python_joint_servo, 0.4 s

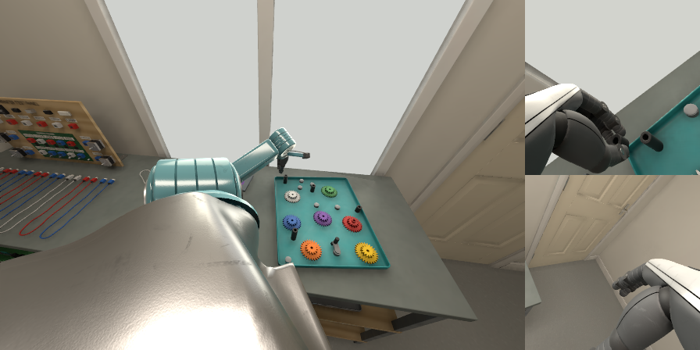R joints 120 26 -61 97 80 -114 66, 459 -111 506, 0 0 -100, 100 0 0, 96, tips 15 -12 123, 21 106 124, 4 106 125. L joints -4 43 30 108 15 -92 54, 358 607 92, 1 0 -100, -35 -94 0, 9, tips 15 -35 124, 24 -60 125, 6 -60 125. Torso joints 313. Base. Head 71 42. Camera 93 79 576, 24 71 -66, 95 -32 0
right.servo_j([2.101, 0.454, -1.068, 1.701, 1.398, -1.985, 1.158])
right.gripper.move(0.096)
right.move_thumb(0.015, -0.012, 0.123)
right.move_index(0.021, 0.106, 0.124)
right.move_middle(0.004, 0.106, 0.125)
left.servo_j([-0.070, 0.742, 0.521, 1.887, 0.261, -1.604, 0.950])
left.gripper.move(0.009)
left.move_thumb(0.015, -0.035, 0.124)
left.move_index(0.024, -0.060, 0.125)
left.move_middle(0.006, -0.060, 0.125)
torso.move(0.313)
base.move(0.000, 0.000, 0.000)
head.move(1.243, 0.727)

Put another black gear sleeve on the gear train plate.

right.servo_j([2.101, 0.454, -1.068, 1.703, 1.397, -1.985, 1.158])
left.servo_j([-0.383, 0.665, 0.935, 1.950, 0.431, -1.502, 0.728])
left.gripper.move(0.000)
left.move_thumb(0.016, -0.049, 0.120)
left.move_index(0.022, -0.054, 0.123)
left.move_middle(0.006, -0.053, 0.122)
